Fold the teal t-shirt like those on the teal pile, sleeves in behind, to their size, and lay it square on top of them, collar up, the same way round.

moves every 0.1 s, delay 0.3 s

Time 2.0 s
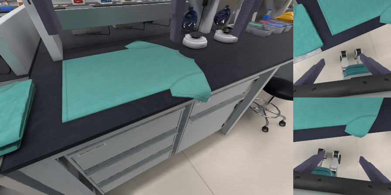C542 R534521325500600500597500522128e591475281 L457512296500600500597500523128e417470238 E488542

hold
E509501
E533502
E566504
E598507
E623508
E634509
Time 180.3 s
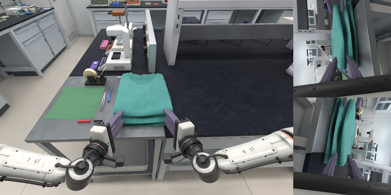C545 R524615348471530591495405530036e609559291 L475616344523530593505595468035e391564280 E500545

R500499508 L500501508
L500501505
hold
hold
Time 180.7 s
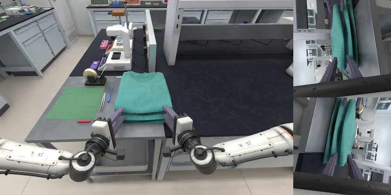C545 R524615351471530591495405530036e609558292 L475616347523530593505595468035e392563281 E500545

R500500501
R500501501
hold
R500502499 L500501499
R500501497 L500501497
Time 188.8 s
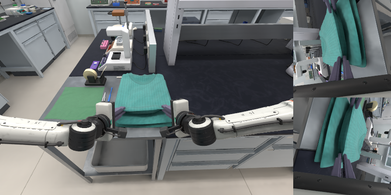C545 R523615354475557578487418555007e608545295 L475615350520557580498582442007e392551286 E500545

R500503499 L500502499
R500503499 L500502499
R500502499 L500502499
R500502500 L500503499
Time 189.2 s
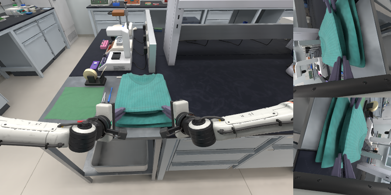C545 R523616354475557578487418555007e608545295 L475616350520557580498582442007e392552285 E500545

R500503499
Re499499501 L500503500
R500502499
R500502500 L500502499
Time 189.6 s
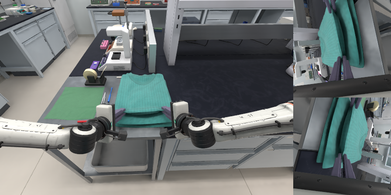C545 R523617353475557578487418555007e608546295 L475617350520557580498582443007e392553285 E500545

L500502499
R501502500
hold
hold
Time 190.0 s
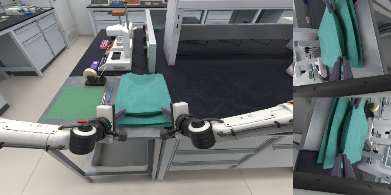C545 R523617353475556579487417555007e608546295 L475617349520557580498582443007e392553285 E500545

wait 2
R500499498501500500500 L500498499502500500500
R500496496503500501500 L500496497503500499500
R500495495504500501500 L500495495503500499500
R500495496504500501500 L500495495504500499500
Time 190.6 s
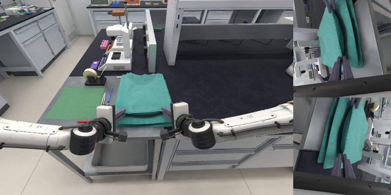C545 R523617353474556579487417554007e608546295 L475617349520556581498583444007e392553285 E500545

R500497496503500501500 L500497495504500499500e500502499
R501499495503500501500 L500499495504500499500
R501499495504500501500 L500499495504500499500
R500499495504500502500 L500499495503500499500
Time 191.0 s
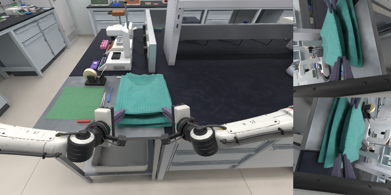C545 R523615351473551582488414550007e609548294 L475616347521551584499585448007e391555284 E500545

R499499494503500502500 L500499495503499499500
R500499494503500501500 L500500494504499499500
R500499494504500501500 L501500493504500499500
R500500494504500501500 L500500493504500499500
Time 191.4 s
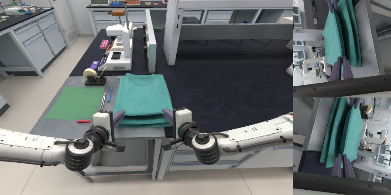C545 R524615348472546584490411545007e610551293 L475615345521546586501588453007e391557283 E500545

R500500493504500501500 L500500494503500499500
R500500493503500501500e498504500 L500499494503500499500
hold
L500500499501500500500
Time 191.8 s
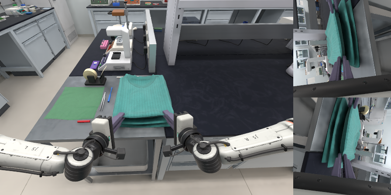C545 R524615346472541587491409540007e610554292 L476615342521541589502590457007e391560282 E500545

L500500500
hold
hold
R500501498 L500501499
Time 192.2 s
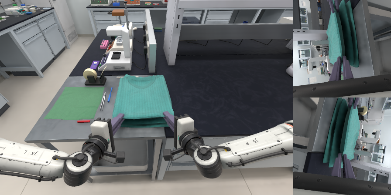C545 R524615345472540587492408539007e610554292 L475615341522539589502591459007e391561281 E500545

R500501496 L500502498
R500502495 L500502497
R501502496 L500501497
L500501498
hold
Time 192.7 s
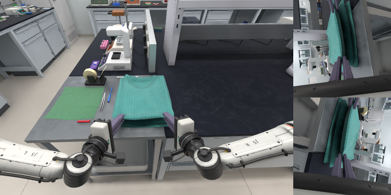C545 R524615343472540587492408539007e610555292 L475616340522539589502591459007e391562281 E500545

hold
hold
Le499505496
Le495513488
Le494519482
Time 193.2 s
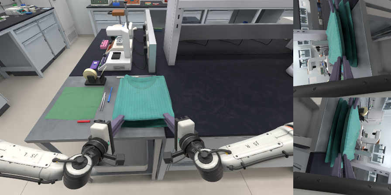C545 R524616343472540587492408539007e610555292 L475616340522540589502591459007e391562281 E500545

Le494521480
Le495521480
Le497521479
Le498520479
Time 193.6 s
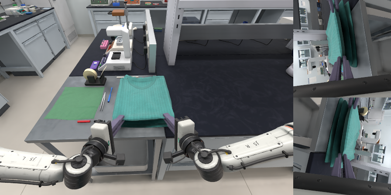C545 R524616343472540587492408539007e610555292 L476616340521540589502591459007e389569274 E500545

Le499519479
Le501519479
Le502520479
Le503520479
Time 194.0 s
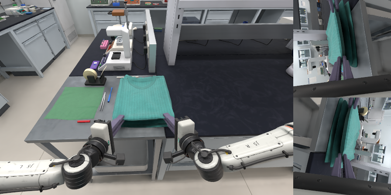C545 R524616343472540587492408539007e610555292 L476616340522540589502591459007e388578265 E500545

Le505519478
Re502506496 Le505515482
Re507518488
R500500500e511526480
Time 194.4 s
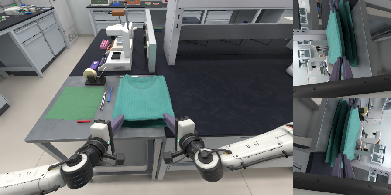C545 R524616343472540587492408539007e610555291 L476616340522540589502591459007e390586256 E500545

Re514535472
Re510531474
Re507526477
Re505525477
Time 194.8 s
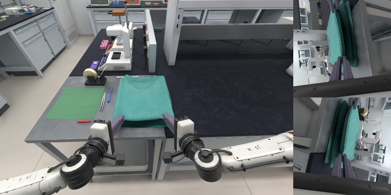C545 R524616343472541587492409540007e614565284 L476616340522540589502591459007e390588254 E500545

R500499500501500501500e503524477
Re501525476
Re499524476
Re497524475
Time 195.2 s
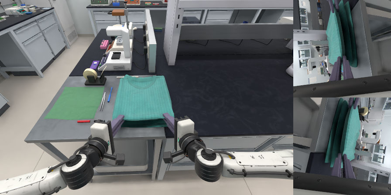C545 R524616343472540587492409540007e616576275 L476616340522540589502591459007e390588254 E500545

Re495524475
Re493523475
Re491523474
Re489523473
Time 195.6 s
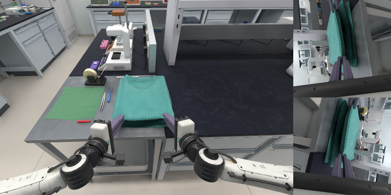C545 R524616343472540587492408540007e615586264 L476616340522540589502591459007e390588254 E500545

Re487523473
Re484522473
Re482521472
Re479520472
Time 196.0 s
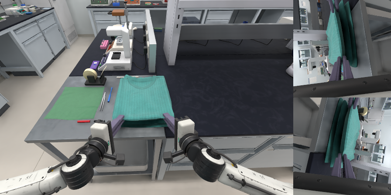C545 R524616343471540587492408539007e611596253 L476616340522540589502591459007e390588254 E500545

Re476519472
Re474518472
Re471516472
Re469514473
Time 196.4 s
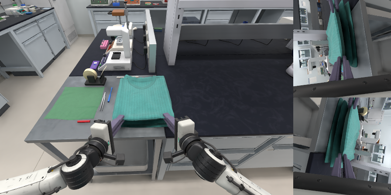C545 R524616343471540587492408539007e602605241 L476616340522540589502591459007e390588254 E500545

Re467513475
Re465511476
Re463508477
R501499500501501500519e468505482 L499499500500500500519
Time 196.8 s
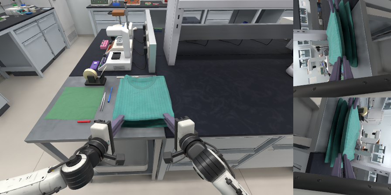C545 R524616343471540587492408539007e590611229 L476616340522540589502591459007e390588254 E500545

Re483502490
R500499500500500500500 L500499500
hold
hold
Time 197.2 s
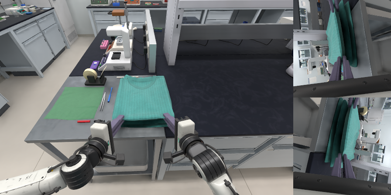C545 R524616343472539587492408539007e578613222 L475616340522540589502591459007e390588254 E500545

hold
hold
hold
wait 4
R500500499
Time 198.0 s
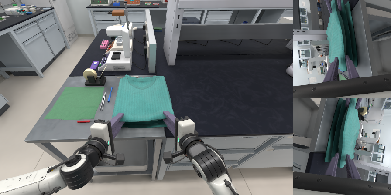C545 R524616343472540587492408539026e578613222 L475616340522540589502591459026e390588254 E500545

R500500497 L500500498
R500500495 L500499494
R501499491 L500499490
R501499487 L499500487
R501500484 L499500484
R502499484 L499500484
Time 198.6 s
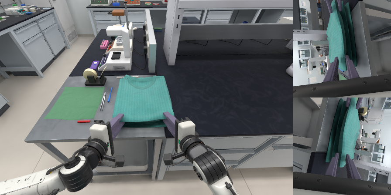C545 R524615340472540587492408539026e578613220 L476615337522540589502591459026e390588253 E500545

R502499487 L498500487
R503499491 L497499492
R504499496 L496499496
R507498500499499500500 L493498499500501500500
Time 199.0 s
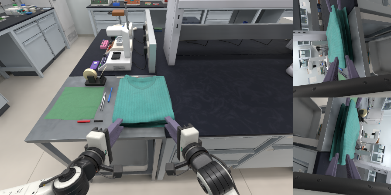C545 R525615334472540587492408539026e580611213 L475615331522540589502591459026e388588249 E500545

R511496501498498501500 L490496500499503499500
R514494501498497502500e524495507 L487494500498504498500
R517493501498495502500e531492509 L483492501498504498500
R520492502497495502500e539488512 L480492501497505498500
